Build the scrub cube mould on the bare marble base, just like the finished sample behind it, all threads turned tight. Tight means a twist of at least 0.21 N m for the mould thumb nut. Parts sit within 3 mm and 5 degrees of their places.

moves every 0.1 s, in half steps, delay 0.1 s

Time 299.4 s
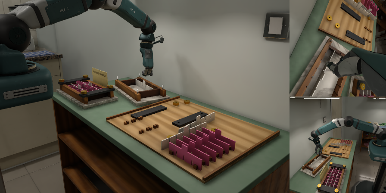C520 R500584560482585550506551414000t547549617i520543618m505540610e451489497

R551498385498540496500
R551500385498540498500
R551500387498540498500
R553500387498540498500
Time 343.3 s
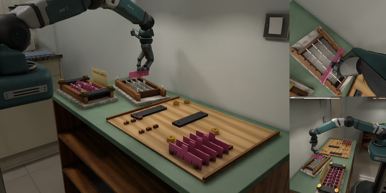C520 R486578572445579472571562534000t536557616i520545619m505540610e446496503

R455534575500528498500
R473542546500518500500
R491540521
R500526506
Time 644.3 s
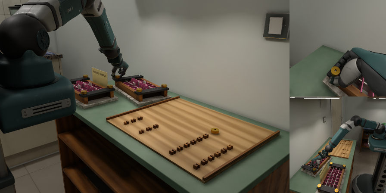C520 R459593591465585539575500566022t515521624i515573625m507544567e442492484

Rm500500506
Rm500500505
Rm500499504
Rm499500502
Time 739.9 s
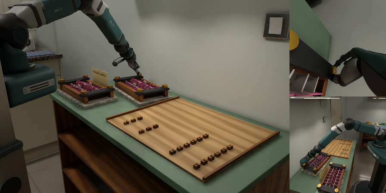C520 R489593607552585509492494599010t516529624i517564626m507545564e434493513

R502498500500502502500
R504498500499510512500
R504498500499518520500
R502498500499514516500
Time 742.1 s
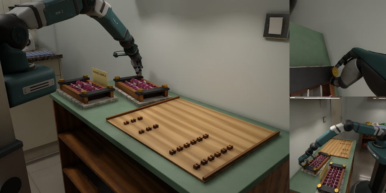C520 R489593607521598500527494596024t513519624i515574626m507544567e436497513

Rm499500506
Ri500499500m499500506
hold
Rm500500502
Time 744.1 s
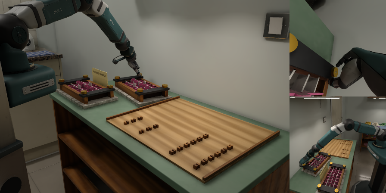C520 R488593607549587504492500600024t515519624i515574625m506544574e434494513

Rt501504500i500496500
hold
Rt500504500
Rt500504500i500497500
Ri500497500
Rt500503500i500497500
Rt500503500i500497500
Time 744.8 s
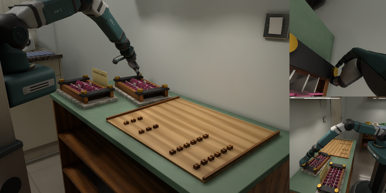C520 R488593607549587504492500600015t515526624i516568625m506544574e434494513

Rt500503500i500497500
Rt500504500i500497500
Rt500499500i500496500
hold
Rt500506499i500496499
Rt501518495i502485495m500500498
Rt503528490i504476490m500500497
Rt503529489i504474489m500500497
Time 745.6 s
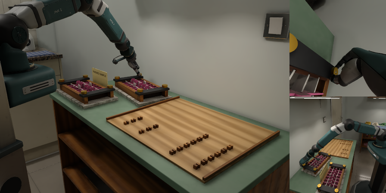C520 R488593607549587504492500600010t515529624i516564625m506544572e434494513

R500498498508500496500i504473489m500500497
R498498498512500493500m500500497
R498498498510500495500m500500497
Rm500500497
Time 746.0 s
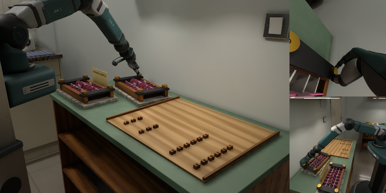C520 R488593607551585509492494600009t515530624i517564625m506544569e434493513

hold
Rm500500497
hold
Rm500500497
hold
R498498502
Rt504527490m500501499
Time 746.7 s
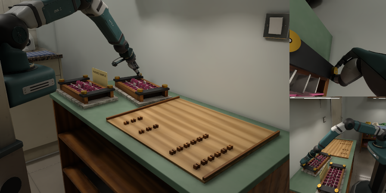C520 R488593607551585509492494600009t515530624i517564625m506544563e434493513

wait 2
R500498502499510514500
R504496504500520526500
R502496504501518520500
hold
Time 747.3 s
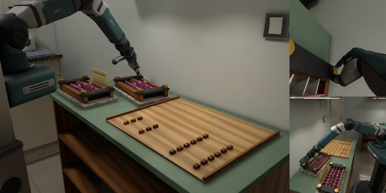C520 R489593607542590505502494600010t514529624i517563625m506545563e435494513

Rt506529489i503475489
R500498500
R500498500500502502500
R504496500501518518500
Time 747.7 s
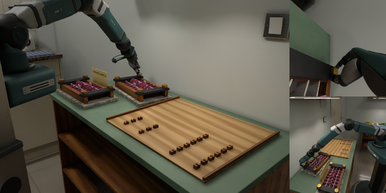C520 R488593607541591504504494600010t513529624i516563625m506545563e435494513

R508496500504532530500
R506496500503526524500
R504496500t510529489
hold
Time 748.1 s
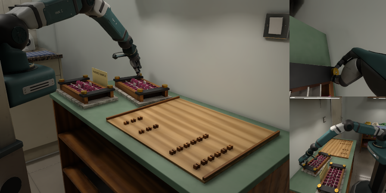C520 R488593608527596500520495598010t511529624i516563625m506545563e435496513

hold
R506496498503516512500t511530488i503476490
R508496498507530524500
R508496498505526520500
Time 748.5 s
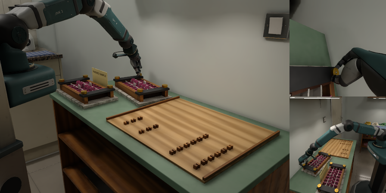C520 R488593608519598499529495595010t511528624i515563624m506545563e436497513

Rt513531488
hold
hold
R506498496505516510500
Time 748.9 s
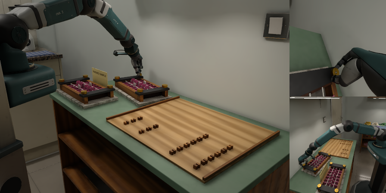C520 R489593608515599499534495594010t511528624i516563625m506545563e436498513

R508498495509526519500
R508498496507522514500t515531488
R506498496
R504498496
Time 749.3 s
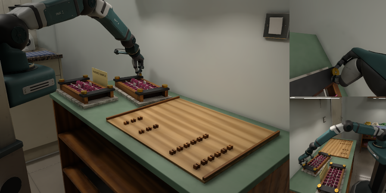C520 R489593608506600502546495589010t511529624i517563625m506545563e437498513

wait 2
Rt516531487i503477490
R506498496
R508498495
R506498494t515530487i500475489
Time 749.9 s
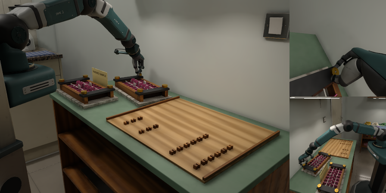C520 R489593607507600502546495589010t513529624i521563625m506545563e437498513

hold
hold
Ri503476491
R504498496500502502500
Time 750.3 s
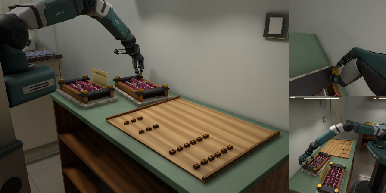C520 R489593607507600502545495589010t515529624i516564625m506545563e437497513

R506498494504512508500
R508498495509526517500
R510498493509524517500
R508498495
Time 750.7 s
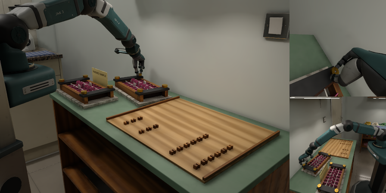C520 R489593607500600506555495584010t515529624i516565625m506545563e438497512

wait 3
Rt512526490i503477491
Rt506512497i501489497
Rt500499500i500501500
Rt500498500i500503500
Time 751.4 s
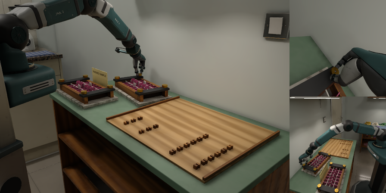C520 R489593607499600506556496582011t515528624i516565625m506545563e438497512

R506500494t501496500i500505500
Rt501491500i500508500m500499504
Rt500492500i499507500m500499506
Rt500495500i499503500m500500506
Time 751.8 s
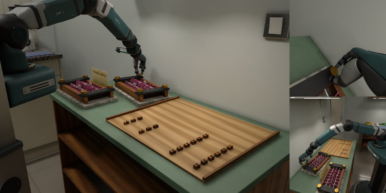C520 R490593606498600506557496582021t515522624i516572625m506544565e438497512

Rt500499500m500500506
Rm500500505
Rm500500504
hold
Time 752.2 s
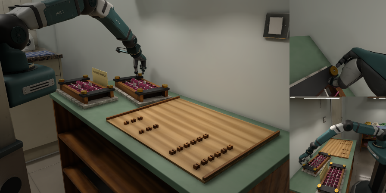C520 R490593606498600506557496582024t515519624i515574625m506544572e438497512

hold
Rm500500501
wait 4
R498500502
hold
R498500502
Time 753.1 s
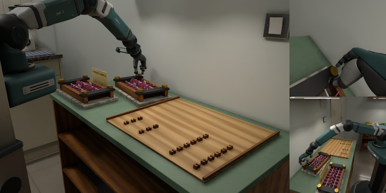C520 R490593607498600506557496582024t515519624i515574625m506544574e438497512

hold
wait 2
R500480500t500489500i500511500
R498456498i500512500
R495430490
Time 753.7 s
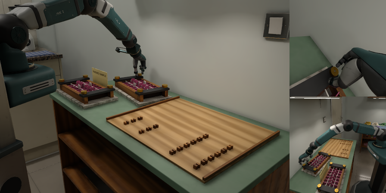C520 R490592607498600506557496582027t515518624i515576626m506544574e438497512

R489416481t500496500
R484406471
R478408459
R474422434498500500500
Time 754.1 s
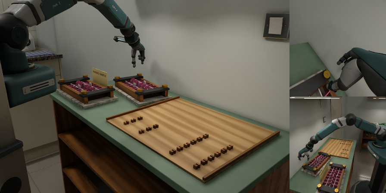C520 R488575603498600507557495582041t515508624i515585625m506544574e435483507

R469442414496498500500
R464462398494498498500
R465476390494498498500
R463484386492498498500
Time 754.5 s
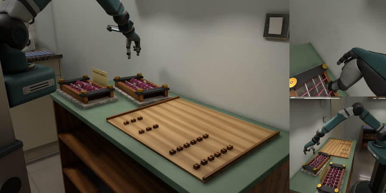C520 R481562584500600505556495582041t515508624i515585625m506544574e427459492

R463484386492498498500
R465484386492498498500
R465484386492498496500
R467486390492498496500
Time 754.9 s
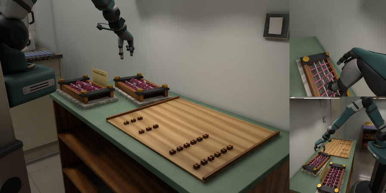C520 R473558560503600501555497583041t515508624i515585625m506544574e420447477

R468488398492498498500
R477490420492498498500
R483494445
R494498472
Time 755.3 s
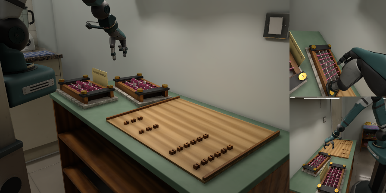C520 R467555541506600498554499584041t515508624i515585625m506544574e413441466

hold
hold
hold
hold
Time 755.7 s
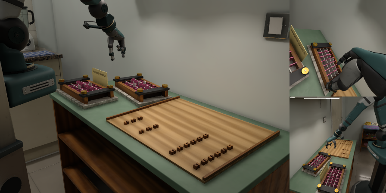C520 R466555539506600497554500584041t515508624i515585625m506544574e413441465

hold
hold
hold
hold
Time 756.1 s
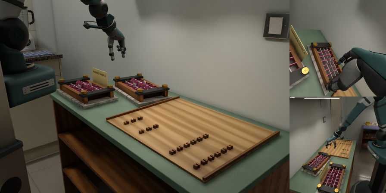C520 R466555539506600497554500584041t515508624i515585625m506544574e413441465

hold
hold
hold
hold
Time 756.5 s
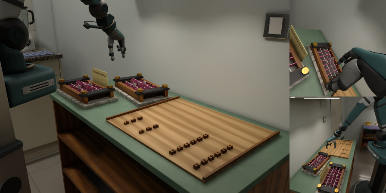C520 R466555539506600497554500584041t515508624i515585625m506544574e413441465

done
